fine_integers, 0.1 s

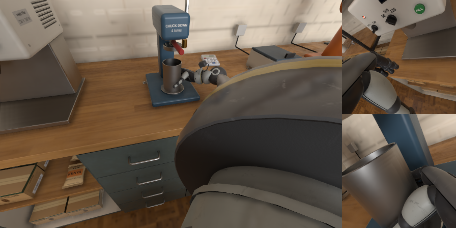R 509 -572 73, 66 66 -35, 72 -69 4, 81, tips 12 -17 100, 18 93 103, 3 91 105, -11 90 101, -25 102 74. L 598 -14 309, 0 0 -100, -100 0 0, 81, tips 13 10 103, 18 -89 104, 3 -90 105, -11 -90 102, -24 -88 86. Camera 201 -71 402, 38 -63 -68, -85 -52 0
50908,-57178,7266,-20969,-9215,-14710,8060,1217,-1721,10027,1782,9312,10261,326,9119,10450,-1066,9011,10142,-2480,10155,7428,59764,-1388,30889,22213,-22207,-2,8060,1264,1032,10331,1772,-8902,10426,335,-8952,10525,-1053,-9011,10210,-2358,-8790,8572

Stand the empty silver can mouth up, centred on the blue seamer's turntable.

50905,-57172,7308,-20963,-9217,-14722,8038,1262,-1958,9826,1786,9764,9956,328,9634,10147,-1101,9708,9826,-2563,10481,7083,59747,-1383,30923,22214,-22208,7,8060,1264,1032,10331,1772,-8902,10426,335,-8952,10525,-1053,-9011,10210,-2358,-8790,8572
